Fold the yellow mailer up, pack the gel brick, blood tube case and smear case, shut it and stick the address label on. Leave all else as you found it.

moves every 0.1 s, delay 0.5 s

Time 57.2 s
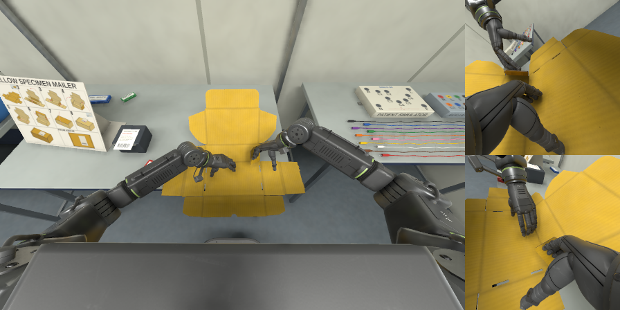C558 R532638329494592461428523566080t513489603i519589604m503589605r489591602l476588586e602591277 L491654325504600501404504472080t513511603i518411604m504410605r489410602l476412586e411605272 E500557

R552483481504497500500 Lt500495501
R536488477509494501500
R519493473514491501500 Lt500495501
R508497470518489502500 Lm500499500
R501499469520488502500
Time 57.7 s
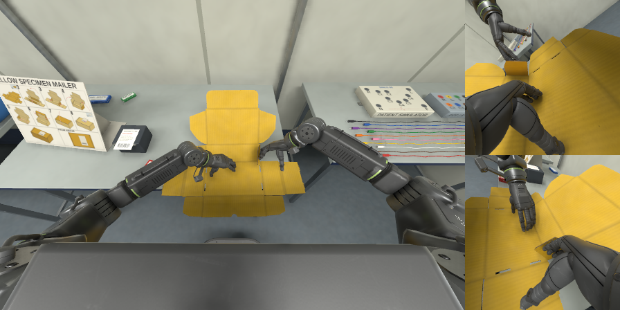C558 R541635327494592462428523566080t513489603i518589604m503590605r489591602l476588586e609587272 L490654325504600501404504473080t513511602i518411604m504409605r489410602l476412586e411605272 E500557

R499500468520488503500
R498500468521487503500 Lm500499501
R497502468520488504500
R492509465519493508500
R488516462516499512500
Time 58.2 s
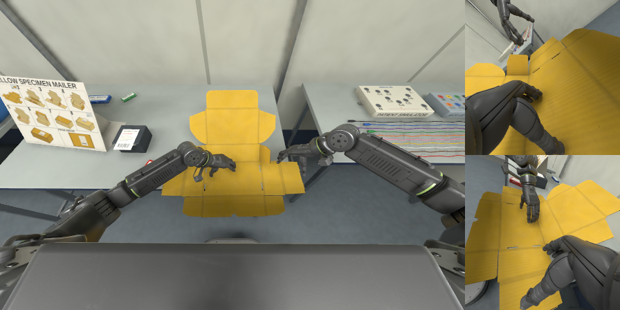C558 R556631318496597474423513562080t513489603i518589604m503590605r489591602l476588586e621576258 L490654325504600501404504473080t513511602i518411604m503410605r489410602l476412586e411605272 E500557

R486518463513503515500
R486516468510504514500
R487514473509504513500
R485514473508503513500 Lm500500501
R485515471508503513500
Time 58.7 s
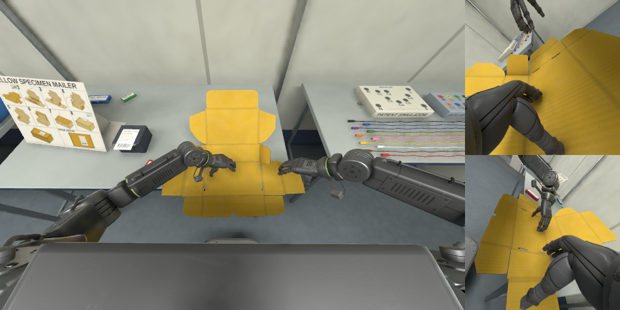C557 R555632306493600502414493550080t513489603i518589604m503590605r489591602l476588586e628565246 L490654325504600501404504472080t513511602i518411604m503410605r489410602l476412586e411605272 E500557

R487517469508504513500
R488519467509505513500e485534444
R487522463511506515500e478536438
R484525459512506517500e471537437
R482527456513507519500e466536441
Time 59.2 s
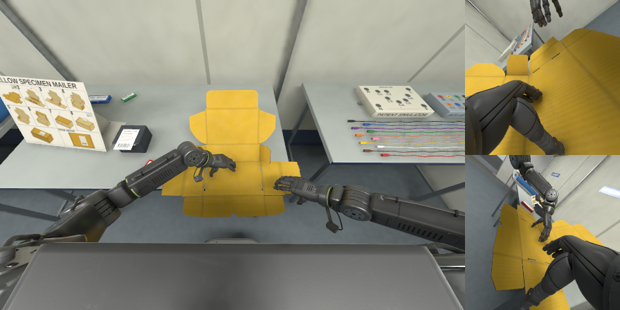C557 R549638294476595518420470551080t513489603i518589604m503590605r489591602l476588586e629563239 L490654325504600501404504472080t512511602i518411604m503410605r489410602l476412586e411605272 E500557

R480528455513507519500e463535449
R480527455513507519500e461534458 Lt501495501
R479529462513509517500
R478532477512513514500
R476536491510517510500 Lm501501501
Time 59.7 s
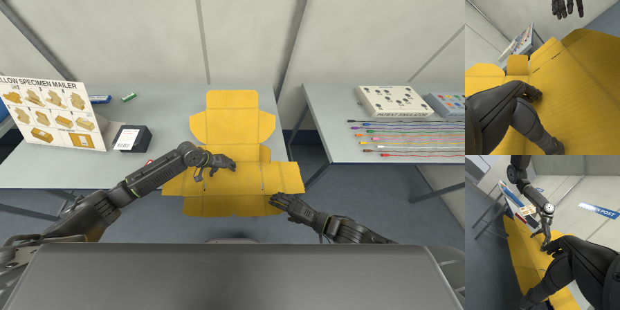C557 R543645281459585533431447550080t513489603i518589604m503590605r489591602l476588586e622576218 L490654325504600501404504473080t512511602i518411604m503410605r489410602l476412586e411605272 E500557

R475539501509520507500 Lt502495501
R475540504508522506500
R475541505507523506500
R478535505506520505500
R485523504
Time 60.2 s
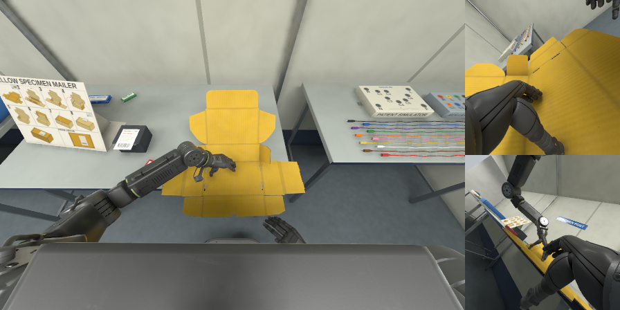C557 R535656266445565553453424545080t513489603i518589604m503590605r489591602l476588586e606591200 L490654325504600501404504473080t512511602i518411604m503410605r489410602l476412586e411605272 E500557

hold
R499504501500502500500 Lm501502501
hold
hold
hold
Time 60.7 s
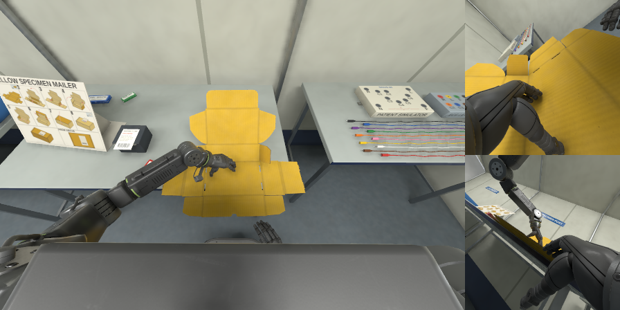C557 R526671267458552575475414545080t513489603i518589604m503590605r489591602l476588586e579608195 L490654326504600501404504472080t512511602i518411604m503410605r489410602l476412586e411605272 E500557

R500500501
hold
R500501502 Lm501503501
hold
R500501503
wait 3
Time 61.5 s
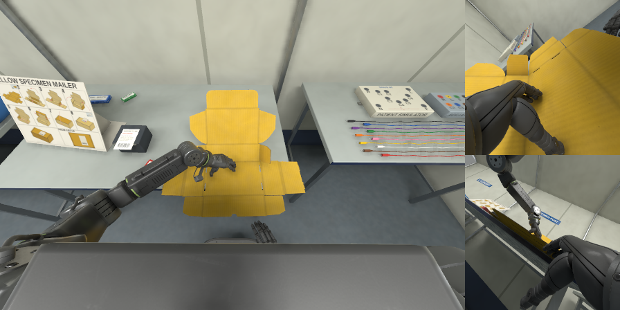C557 R524673268462550578478413545080t513489603i518589604m503590605r489591602l476588586e574610195 L490654326504600501404504472080t512511602i518411604m503410605r489410602l476412586e411605272 E500557

hold
Lm501504502
Lt502496501
hold
hold
hold
